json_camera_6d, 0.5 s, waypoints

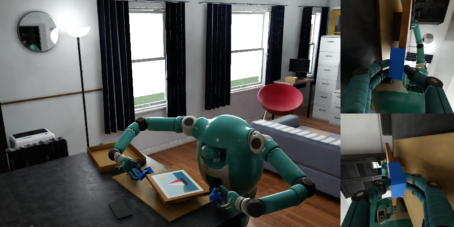R -165 334 1742, 72 38 -58, -15 90 40, 23, tips 0 -20 145, 12 20 146, -12 20 146. L 224 397 1519, -57 -1 82, -14 -98 -11, 23, tips 0 20 145, 12 -20 146, -12 -20 146. Base. Camera 1772, -2 -96 -27
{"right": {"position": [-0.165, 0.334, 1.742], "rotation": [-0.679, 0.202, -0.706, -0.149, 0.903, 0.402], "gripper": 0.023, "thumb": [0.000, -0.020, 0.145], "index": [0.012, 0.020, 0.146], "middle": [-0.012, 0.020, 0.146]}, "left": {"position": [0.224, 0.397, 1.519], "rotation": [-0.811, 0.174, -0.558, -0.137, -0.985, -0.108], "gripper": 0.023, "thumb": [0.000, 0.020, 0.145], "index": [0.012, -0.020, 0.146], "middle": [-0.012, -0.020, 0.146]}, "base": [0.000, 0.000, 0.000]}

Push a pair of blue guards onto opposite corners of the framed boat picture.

{"right": {"position": [-0.114, 0.341, 1.719], "rotation": [-0.679, 0.210, -0.704, -0.146, 0.900, 0.410], "gripper": 0.009, "thumb": [0.000, 0.002, 0.135], "index": [0.012, 0.003, 0.140], "middle": [-0.012, 0.003, 0.140]}, "left": {"position": [0.170, 0.388, 1.542], "rotation": [-0.819, 0.166, -0.550, -0.138, -0.986, -0.092], "gripper": 0.009, "thumb": [0.000, -0.002, 0.135], "index": [0.012, -0.001, 0.140], "middle": [-0.012, -0.001, 0.140]}, "base": [0.000, 0.000, 0.000]}
